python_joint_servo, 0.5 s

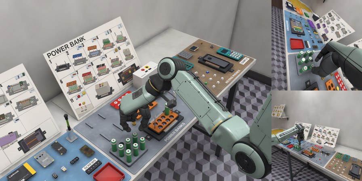R joints 4 1 105 31 -86 -55, 516 84 918, 0 0 -100, 58 82 0, 13, tips 19 34 149, 20 78 150, 8 53 90, -13 48 80. Torso joints 780. Base. Camera -53 497 1665, 62 -46 -64, -62 -79 -3
arm.servo_j([0.072, 0.015, 1.840, 0.543, -1.499, -0.967])
arm.gripper.move(0.013)
arm.move_thumb(0.019, 0.034, 0.149)
arm.move_index(0.020, 0.078, 0.150)
arm.move_middle(0.008, 0.053, 0.090)
arm.move_ring(-0.013, 0.048, 0.080)
torso.move(0.780)
base.move(0.000, 0.000, 0.000)

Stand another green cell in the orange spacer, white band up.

arm.servo_j([0.075, 0.006, 1.813, 0.550, -1.460, -0.984])
arm.gripper.move(0.012)
arm.move_ring(-0.013, 0.048, 0.079)
